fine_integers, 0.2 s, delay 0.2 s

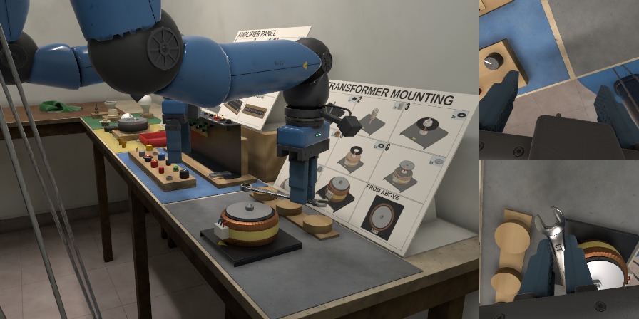R 477 -86 99, 0 0 -100, -92 -40 0, 17. L 386 248 114, 0 0 -100, -56 -83 0, 90. Base. Camera 37 -652 350, 47 84 -26, 87 -49 -1
47728,-8593,9859,-26246,17226,68,1662,38637,24810,11377,30029,-9212,29,8953,0,0,0

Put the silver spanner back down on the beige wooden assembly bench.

51398,-16688,9722,-30438,7614,22,566,38626,24829,11378,30031,-9212,37,8953,0,13,4
